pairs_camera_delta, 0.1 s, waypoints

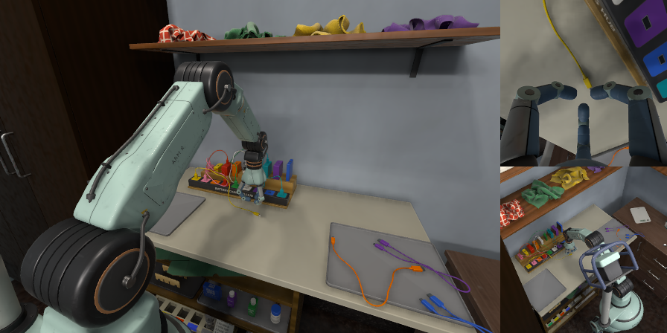R 14 139 906, -1 92 39, 100 2 -4, 23, tips 0 -20 133, 17 10 133, -17 10 133. Base. Camera 551, 0 -92 -40

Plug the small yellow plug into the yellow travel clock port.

position x=-4 y=+44 z=+22 rotation rx=+0.3 ry=+4.7 rz=+1.8 thumb thumb_x=+0 thumb_y=+0 thumb_z=+0 index index_x=+0 index_y=+0 index_z=+0 middle middle_x=+0 middle_y=+0 middle_z=+0 | base forward=-1 left=-1 turn_left=+0.0
